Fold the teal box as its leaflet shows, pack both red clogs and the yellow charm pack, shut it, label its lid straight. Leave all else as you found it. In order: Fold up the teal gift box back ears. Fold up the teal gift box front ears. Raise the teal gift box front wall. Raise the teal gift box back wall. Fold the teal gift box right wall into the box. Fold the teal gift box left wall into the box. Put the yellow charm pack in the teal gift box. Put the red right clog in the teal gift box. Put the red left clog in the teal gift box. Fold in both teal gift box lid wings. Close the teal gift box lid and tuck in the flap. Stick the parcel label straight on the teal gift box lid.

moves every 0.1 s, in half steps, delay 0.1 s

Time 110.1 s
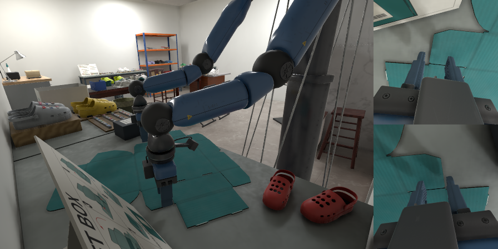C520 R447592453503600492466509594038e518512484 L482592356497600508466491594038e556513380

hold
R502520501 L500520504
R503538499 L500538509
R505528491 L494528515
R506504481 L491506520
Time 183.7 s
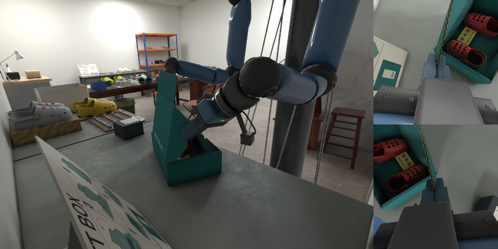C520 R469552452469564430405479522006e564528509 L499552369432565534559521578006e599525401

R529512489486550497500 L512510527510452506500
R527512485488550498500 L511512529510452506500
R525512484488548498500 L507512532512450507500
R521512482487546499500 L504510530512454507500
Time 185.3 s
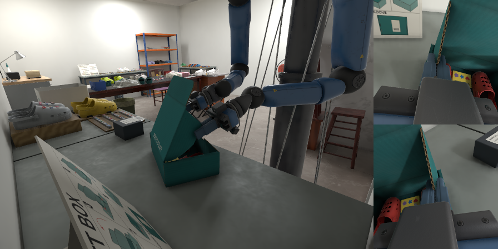C520 R485560442409533474475505597006e571525528 L505560387414534462458495591006e633526416

R510522503496498516500 L511518501492502518500
R509520505498496515500 L509516500493502517500
R505518503498494515500 L506514501493504512500
R504516505499494513500 L505514498492504509500
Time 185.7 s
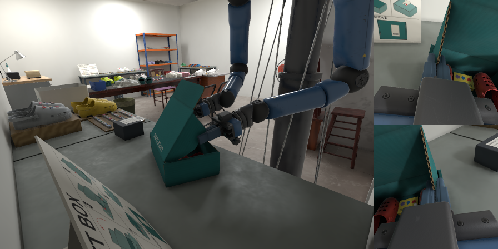C520 R487564443407521471471504596006e571525530 L507564387410521462461496592006e635526416

R504516505500494512500 L505512498491504508500
R504516505500496512500 L505512498490506510500
R502516504500496512500 L506514497491506511500
R502512504500494512500 L505512498493506508500
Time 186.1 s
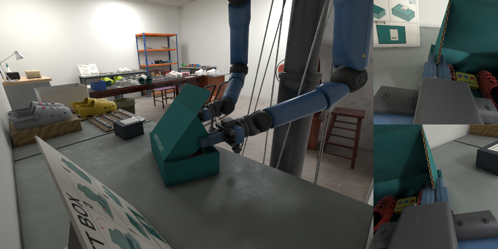C520 R487567444406511468467501595006e571525529 L508567387407511465464499593006e634526417

R502508501 L503506502497504505500
hold
hold
R500500500 L499498502500500500510
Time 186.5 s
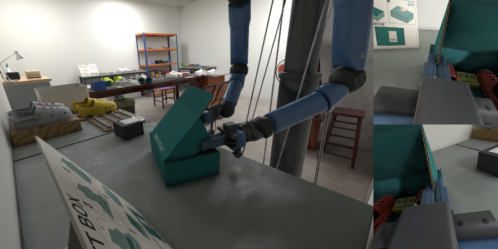C520 R488567445406508466466501594006e571525529 L508568387406509466466500594006e634526417

hold
hold
L500500500
hold
hold
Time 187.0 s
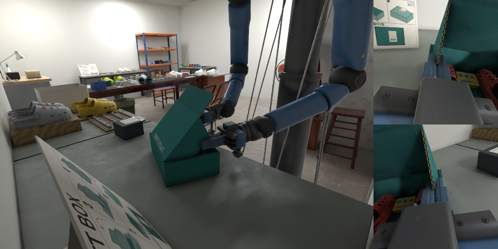C520 R488567445406509466466500594006e571525529 L508568387406509466466500594007e634526417

L500500500501500498506
L509500500501500494500
L520498502503502486500
L526498503505502482500
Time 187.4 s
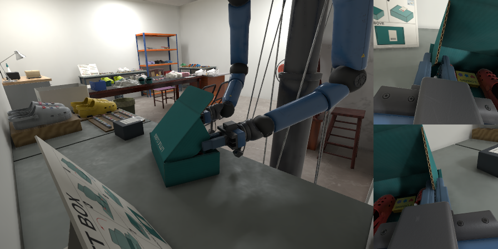C520 R488567445406509466466500594006e571525529 L510568387407512466466500594020e637525418

L525496505506502485500
L518498505504504489500
L510498503
L502498501
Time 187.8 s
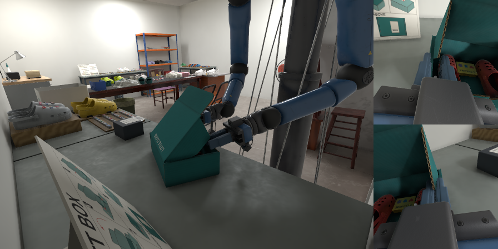C520 R488567445406509466466500594006e571525529 L515567388408523469468500595020e642524419

L500500500501500498500
hold
hold
hold
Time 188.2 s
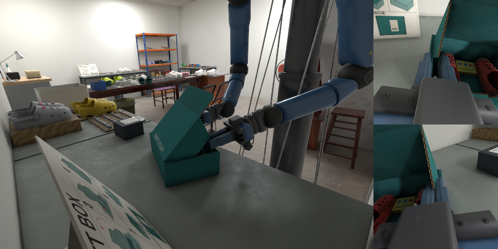C520 R488567445406509466466500594006e571525529 L515567388408524469468500595020e642524419

L502500501499500497500
L502500501501500494500
L504498500502500492500
L504498500502500492500
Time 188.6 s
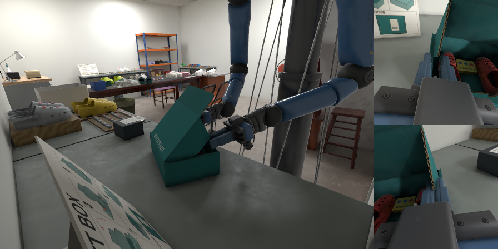C520 R488567445406509466466500594006e571525529 L515567389409527470468500595020e643524419

L506500501503500490500
L508500502505500487500
L510500503506500481500
L512498507508502474500
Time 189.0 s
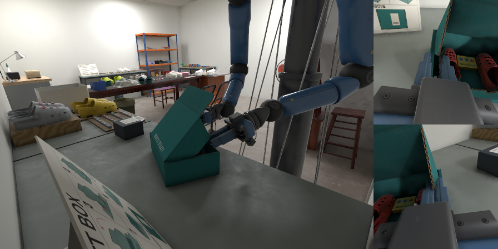C520 R488567445406509466466500594006e571525529 L517567389412536470468500595020e644523420

L520500486508500477500
L528502447508498482500
L525490427506496485503
L506456437504496489500
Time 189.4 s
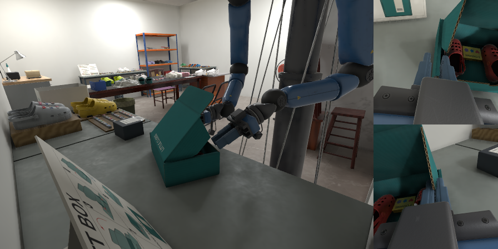C520 R488567445406509466466500594006e571525529 L522567382419551472467500595020e643523425

L489426455499502490510
L476408477488516489500
L471404495477532487518
L472410505469544489500
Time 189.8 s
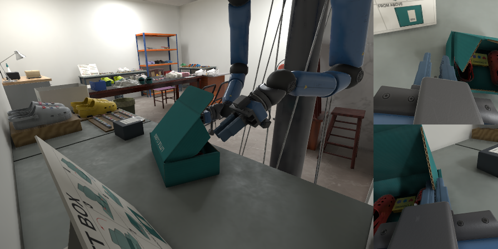C520 R488567445406509466466500594006e571525529 L519550374421557476475507597027e634525424

L475420511465550489511
L473430524464554487500
L468442540464554487504
L461460565467552486500
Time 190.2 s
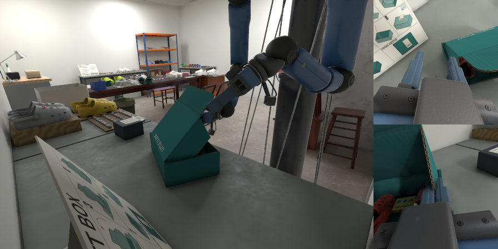C520 R488567445406509466466500594006e571525529 L513533378420560491515534593049e623527419

L454478586469550485503
L450488596471548486500
L451492599472548484503
L452492597474548485500
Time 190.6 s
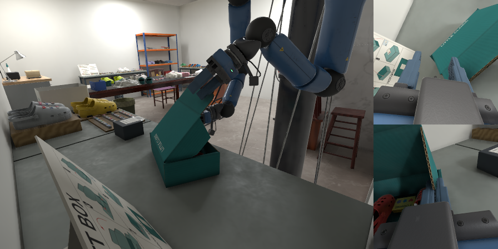C520 R488567445406509466466500594006e571525529 L503528397427568505551550570055e610528413

L454492598474546485503
L457496597474544485500
L470504586478540485500
L500524562490524485500
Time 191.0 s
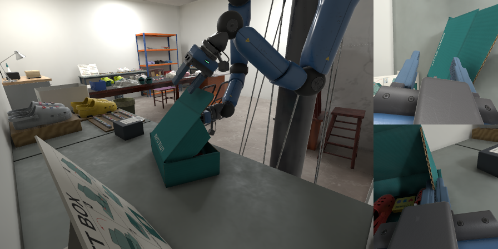C520 R488567445406509466466500594006e571525529 L493527419439578514576554536058e594525414

L528542536499508486500
L535554520501500487500
L529560510499496486500
L512568502496494482500
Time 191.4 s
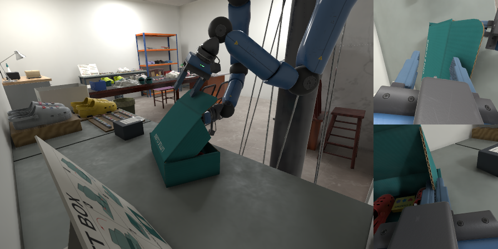C520 R488568445406509466466500594006e571525529 L497536426449584515584546530057e597526415

L490572497494494483500
L471566490494494483500
L472548489494494485500
L500508491493494492500
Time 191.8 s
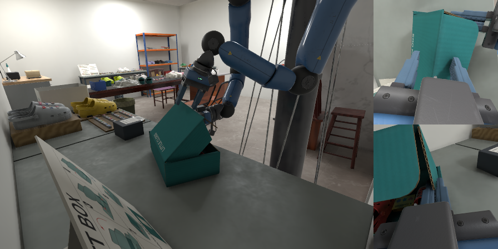C520 R488568445406509466466500594006e571525529 L495549426460591509588535531058e592525416

L528472491491496500500
L537456479489496507500
R503502502500500500510 L529460473489496512500
L514476483
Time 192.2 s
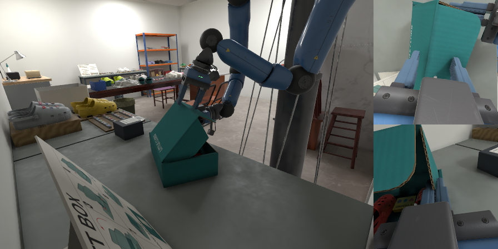C520 R488567444406509466466500594006e571525529 L500543423459591501587538531058e596526416

hold
R499502502 L497500498
hold
hold
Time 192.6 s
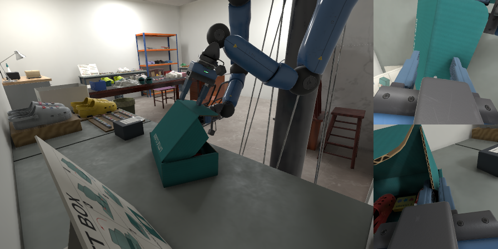C520 R488568445406509466466500594016e571525529 L501541421457591500586541531058e596526416

R510498503503500495504
R535496515509498475500
R554496530515496460500
R531498559517498457500
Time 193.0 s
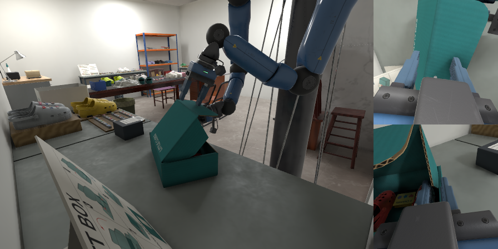C520 R493567447409522466465500594020e573522538 L501541421457590500586541531058e596526416

R492500583516502459503
R463498566512504466500
R448494535511504472500
R434492515510502474504
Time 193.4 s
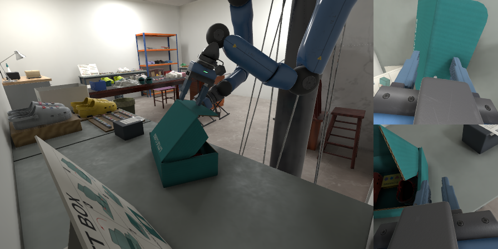C520 R490567461419551471467500594023e587519537 L501541421457590499586541531058e596526416

R420492499511500469500
R410494488512500466506
R408496480514498462500
R411502475515498458506
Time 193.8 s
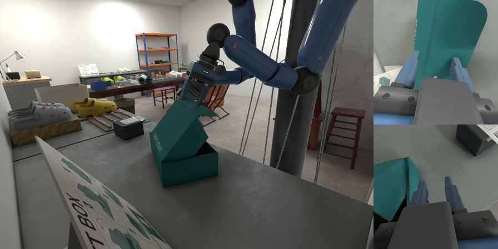C520 R472565461433571477467500594033e574527516 L501541421457590500586541531058e596526416

R414508470517500454500
R418514465519500451508
R423514461520500449500
R432512457518500453513
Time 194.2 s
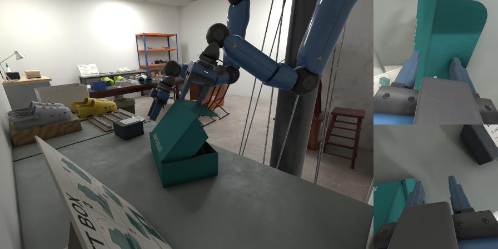C520 R453568454463592487466500594047e539524496 L501541421457591499586541531058e596526416

R454512439514500459500
R476514420511500467513
R504516408507500479500
R526518405503500490513
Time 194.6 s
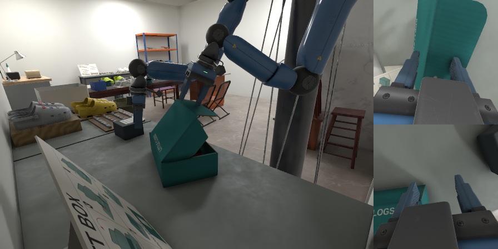C520 R444571439491600497466500594073e517511480 L501541421458591499586541531058e596526416

R535520405503500495500
R531516412502500497500
R519510446
R505504482
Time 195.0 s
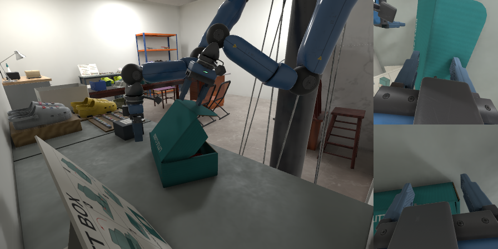C520 R450575419495600499466499594086e514504469 L501541421457590500586541531058e596526416

hold
hold
hold
hold
